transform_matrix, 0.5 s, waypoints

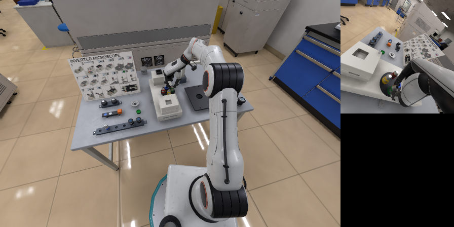R 702 210 838, 0 0 -100, -8 100 0, 9, tips 19 44 177, 22 85 178, 10 64 99, -14 59 88, -31 57 79. Base. Camera 16 163 1435, 59 5 -80, 9 -100 0
matrix: -0.997 -0.077 0.000 0.702 -0.077 0.997 -0.004 0.210 0.000 -0.004 -1.000 0.838; gripper: 0.009; thumb: 0.019 0.044 0.177; index: 0.022 0.085 0.178; middle: 0.010 0.064 0.099; ring: -0.014 0.059 0.088; little: -0.031 0.057 0.079
base: 0.000 0.000 0.000

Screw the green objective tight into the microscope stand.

matrix: -0.997 -0.077 -0.001 0.702 -0.077 0.997 -0.004 0.211 0.001 -0.004 -1.000 0.838; gripper: 0.006; thumb: 0.004 0.048 0.176; index: 0.038 0.082 0.178; ring: -0.014 0.059 0.087; little: -0.030 0.057 0.079
